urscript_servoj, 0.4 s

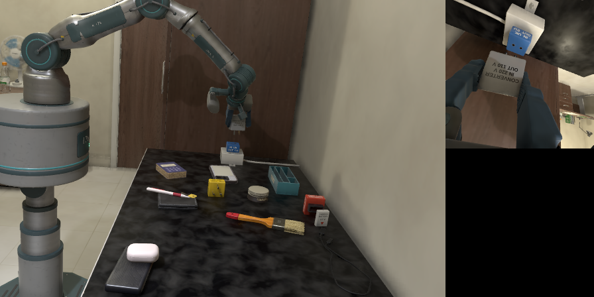R joints 6 56 75 45 65 -126, 691 93 981, -3 65 -76, -100 -7 -2, 62. Torso joints 266. Base. Camera 540 -1467 1309, 8 96 -27, 99 -6 10
servoj([0.1019, 0.9768, 1.3022, 0.7873, 1.1353, -2.2027])
rq_move(79)
set_torso([0.266])
set_base([0.000, 0.000, 0.0000])

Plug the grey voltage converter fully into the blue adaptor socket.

servoj([0.1365, 1.0441, 1.3373, 0.9689, 1.1703, -2.2841])
rq_move(106)
set_base([0.000, 0.000, 0.0001])
